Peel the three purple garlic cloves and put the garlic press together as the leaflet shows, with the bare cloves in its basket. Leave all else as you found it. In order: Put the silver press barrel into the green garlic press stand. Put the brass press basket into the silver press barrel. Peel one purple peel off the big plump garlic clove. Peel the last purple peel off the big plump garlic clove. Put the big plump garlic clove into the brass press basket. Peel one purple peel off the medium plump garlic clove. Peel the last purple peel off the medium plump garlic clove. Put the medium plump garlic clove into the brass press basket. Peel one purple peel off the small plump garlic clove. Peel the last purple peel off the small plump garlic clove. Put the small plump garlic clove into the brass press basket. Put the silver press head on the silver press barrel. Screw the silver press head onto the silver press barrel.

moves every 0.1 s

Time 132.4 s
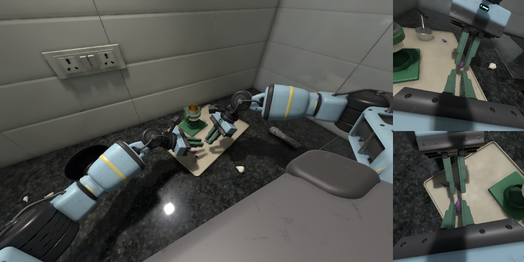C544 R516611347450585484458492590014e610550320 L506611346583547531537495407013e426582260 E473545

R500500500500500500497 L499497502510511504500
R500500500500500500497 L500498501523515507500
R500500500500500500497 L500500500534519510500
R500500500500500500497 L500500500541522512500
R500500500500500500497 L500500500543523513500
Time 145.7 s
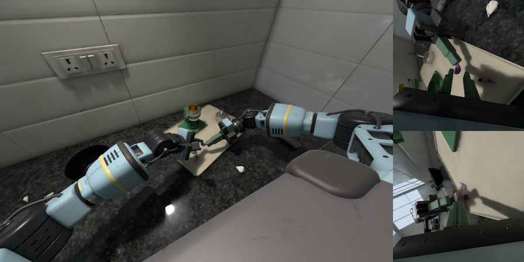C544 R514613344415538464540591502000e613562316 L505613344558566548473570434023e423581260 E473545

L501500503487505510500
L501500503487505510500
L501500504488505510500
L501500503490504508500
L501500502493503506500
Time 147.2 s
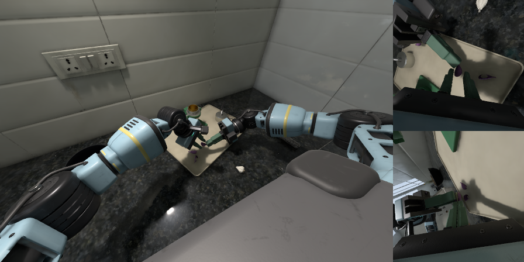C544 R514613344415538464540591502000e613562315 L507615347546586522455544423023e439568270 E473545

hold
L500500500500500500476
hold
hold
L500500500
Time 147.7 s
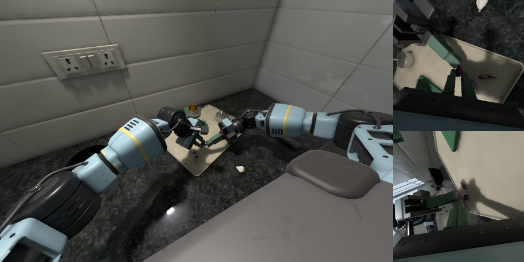C544 R514613344415538464540591502000e613562316 L507615347546586522455544423014e439568270 E473545

hold
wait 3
L500500500500500500510
L500500500500500500505
hold
hold
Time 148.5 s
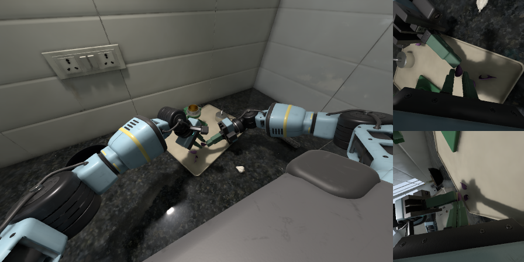C544 R514612345415538464540591502000e613562315 L507615347546586522455544422019e440568270 E473545

hold
L501501500
hold
L501501500
L500500500500500500481
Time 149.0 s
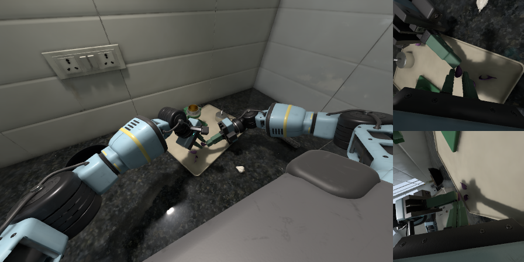C544 R514612345415538464540591502000e613562316 L507615347546586522455544422019e440568270 E473545

hold
hold
hold
hold
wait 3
R500500500500500500513
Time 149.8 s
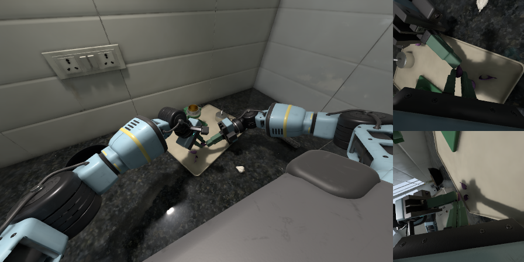C544 R514613344415538464540591502000e613562316 L507615347546586522455544422013e440568270 E473545

hold
hold
hold
R505498502
R512495505
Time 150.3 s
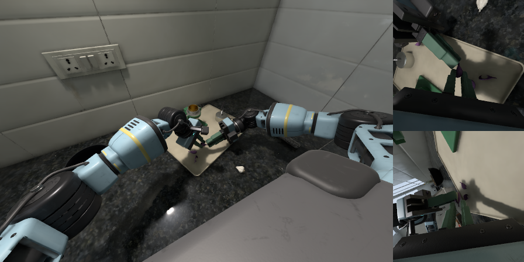C544 R516612345415538464540591502013e613562315 L507615347546586522455544422013e440568270 E473545

R518495511503500499500 L502501501500498499500
R521498517508499496500 L505502502499494497500
R522501520511498494500 L508502504497489495500
R520503520512498494500 L509502505496486493500
R518503518511499495500 L510503506496484492500
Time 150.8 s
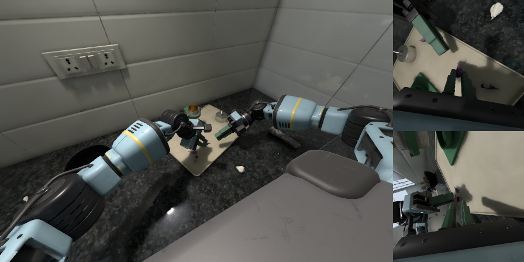C544 R527612354419550469547586518013e616559314 L510616349549583527473544414013e441570270 E473545

R513502514509499496500 L510504506496483492500
R508501509505499497500 L510503506496483492500
L510503506496484491500
L510503507497484492500
L510504506496484492500
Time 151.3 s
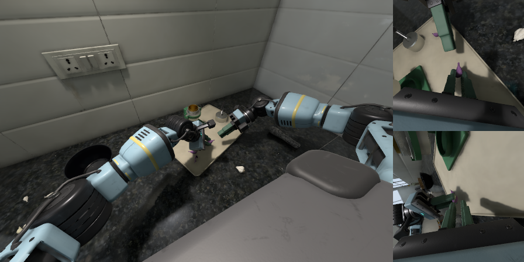C544 R530612357421555472550583524013e616558314 L516618352551578537508539408013e444574269 E473545

R500500500 L511504505496484492500
L510503506496484492500
L508502506497486493500
L506502505498489494500
L504502503499493496500
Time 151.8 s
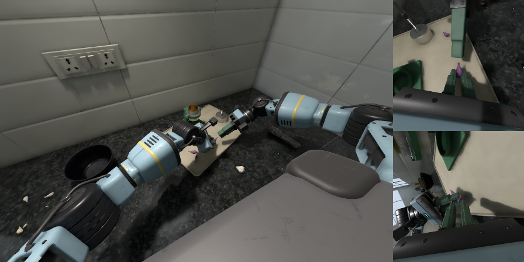C544 R529612358421555472550583524013e616558314 L520620355551573546535531412013e447577268 E473545

L502501501499497499500
hold
L500500500500500500500
L499500500
hold
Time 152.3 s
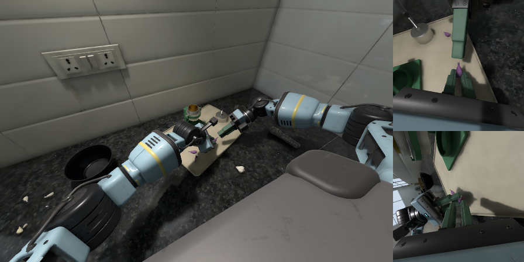C544 R529612358421555472550583524013e616558314 L520620355550573546537530412013e448577268 E473545

hold
R496503498
R492505496
R492505496
R494504498
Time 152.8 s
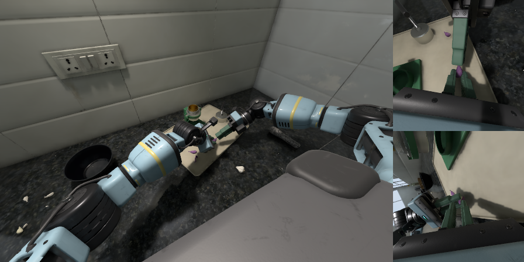C544 R527614356421555472550583524013e615558315 L520620355550573546537530412013e448577268 E473545

R495504498
R496503498
R496503499
R495503499
R495503498
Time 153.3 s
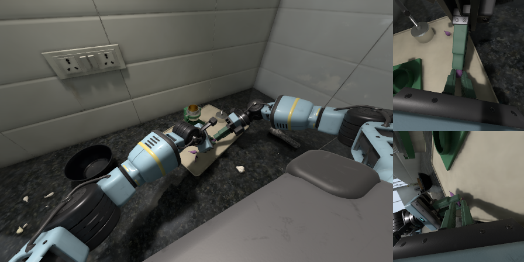C544 R525616356421555472550583524013e614559315 L520620355550574546537530412013e447577268 E473545

R495502498
hold
R496501498
R497500498500500501500
R497500498
